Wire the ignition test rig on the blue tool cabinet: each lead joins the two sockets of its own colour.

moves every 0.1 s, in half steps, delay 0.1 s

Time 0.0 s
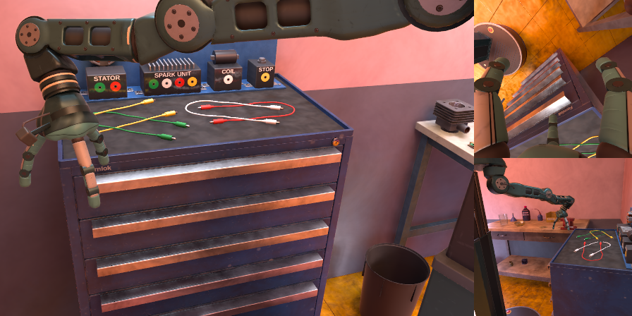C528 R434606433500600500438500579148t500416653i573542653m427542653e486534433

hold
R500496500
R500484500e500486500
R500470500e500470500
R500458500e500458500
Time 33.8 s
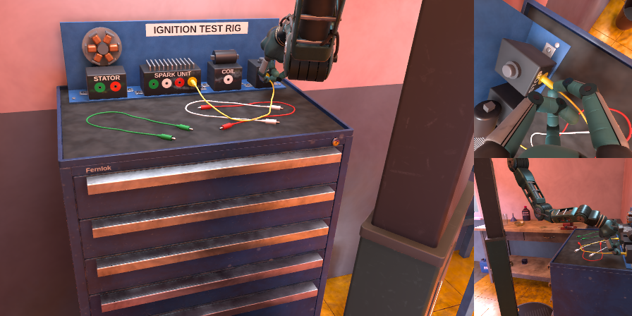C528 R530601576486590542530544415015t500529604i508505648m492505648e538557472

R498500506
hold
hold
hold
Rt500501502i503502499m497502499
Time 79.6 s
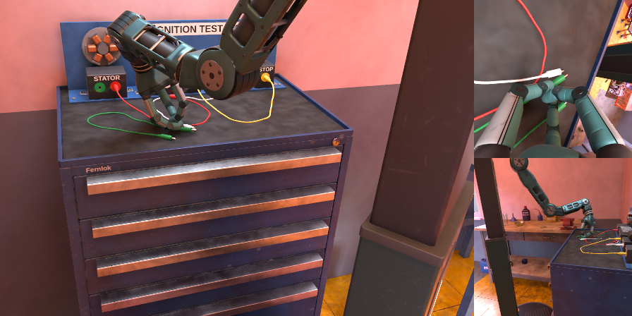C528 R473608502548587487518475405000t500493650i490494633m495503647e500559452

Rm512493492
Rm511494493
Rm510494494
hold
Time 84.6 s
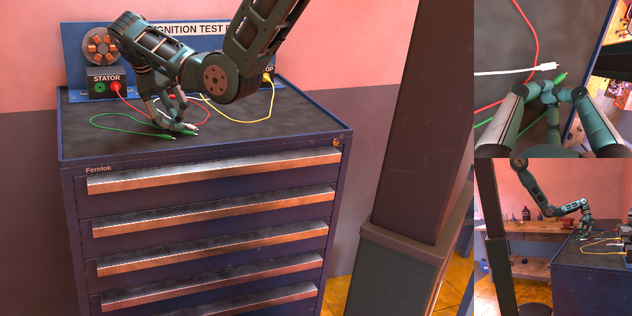C528 R474607499548586486518475405000t500492651i489494632m496502647e502561450

R506496499
R506500499
R503500500
hold
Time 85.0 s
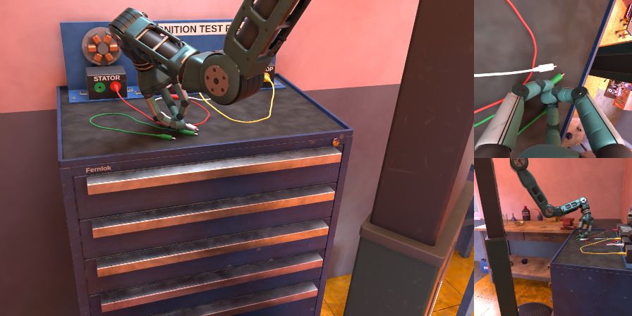C528 R475606499548587486518475405000t500492651i489494632m496502647e502561450

hold
Rt500493500m488507506
hold
Rt500494499m489506505
Rt500499498
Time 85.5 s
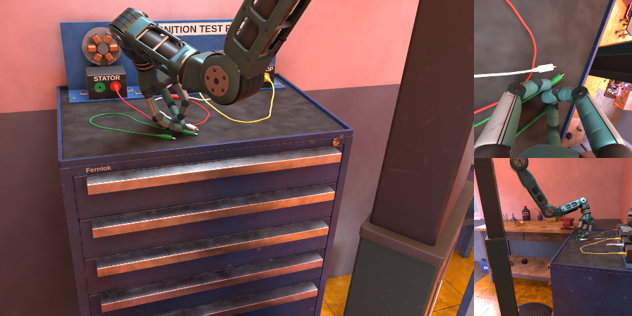C528 R475606499548586486518475405011t500486651i490494633m486508652e502561450

hold
Rt500500499
Rt500495503
hold
hold
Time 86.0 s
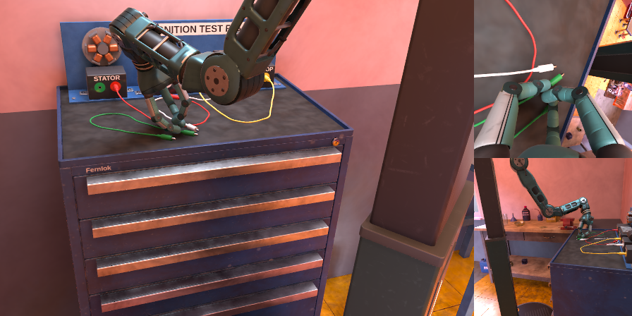C528 R475606499548586486518475405013t500484651i490494634m485509652e502561450

hold
R504502498503492500500
R508504496506484499500
R507506498506488499500
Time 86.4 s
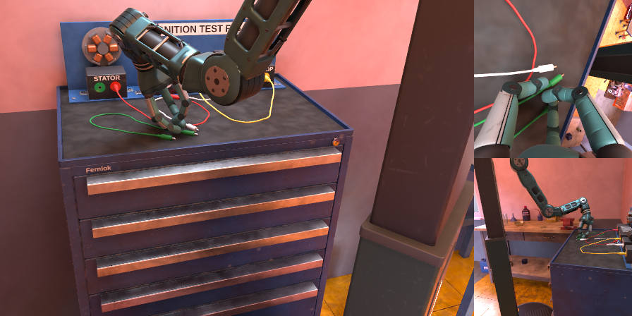C528 R475607499549586489522476406015t500482652i490494634m485509652e504562448

R503508500
R500508500
R499508502
R499506502
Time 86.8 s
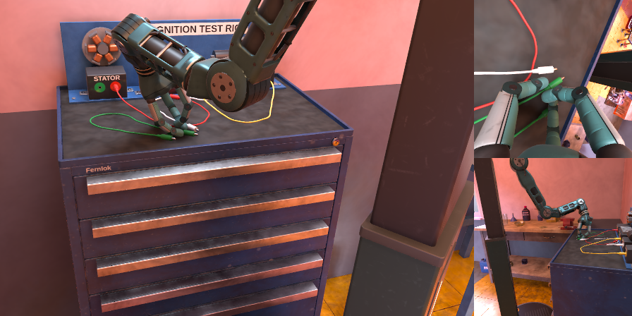C528 R476608498550587493525478406015t500482652i490494634m485509652e505563447

R500506500
Rt500500501m498501501
Rm498501502
Rm497502502
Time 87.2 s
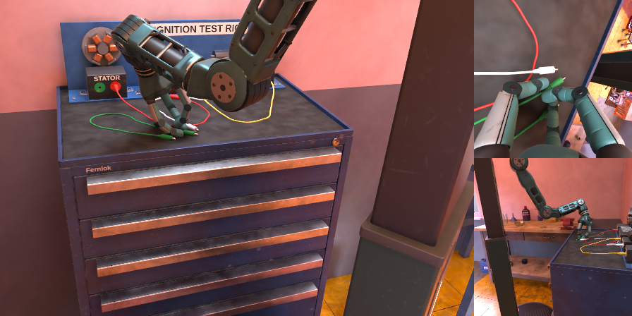C528 R476608499549587493525478406013t500483652i490494634m485508652e505563448

Rt500499501m496502503
Rt500509500m508496500
Rt500520493m515491491
Rt500518493m514492491
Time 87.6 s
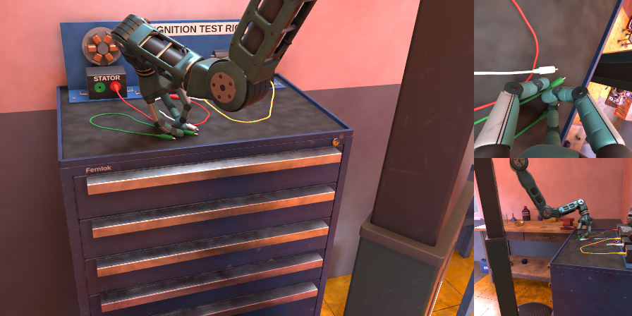C528 R476608498549587493526478406008t500488653i490494634m488507652e505563447

Rt500510495m508495494
Rt500508496m507496496
hold
Rm507497496
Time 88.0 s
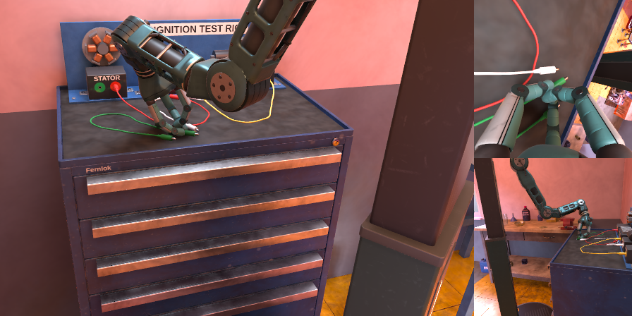C528 R476609499550587493525478406004t500492651i490494633m490506651e505563447

hold
hold
hold
R491494506498512503500
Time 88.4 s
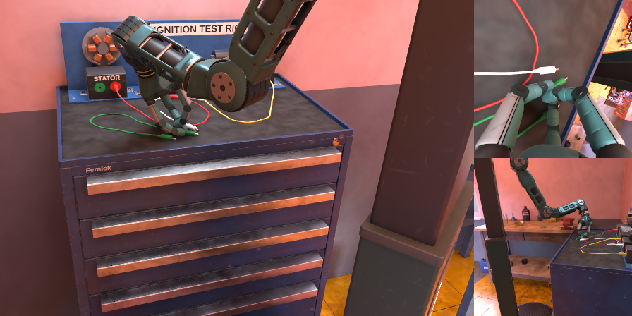C528 R476609499550587493525478406004t500492651i490494633m490506651e505563447

R483486513497526508500
R473476520496540512500
R465470524494550515500
R463466527493556517500
